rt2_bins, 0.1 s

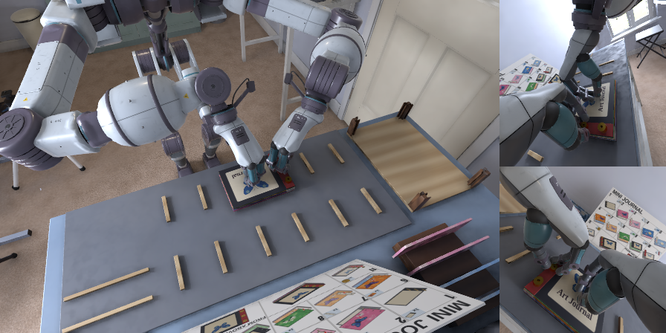R 729 60 848, 0 0 -100, 100 10 0, 0, tips 21 49 152, 33 69 154, 8 68 153. L 741 158 850, 6 -9 -99, -51 86 -11, 3, tips 21 -45 152, 34 -78 154, 8 -59 148. Base. Camera 1129 -100 1449, -56 23 -80, 41 91 -3

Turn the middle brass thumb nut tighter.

0 128 128 128 128 128 128 255 128 128 128 128 128 128 128 128 128 128 127 129 128 128 128 242 128 128 128 128 129 128 128 127 128 128 128 128
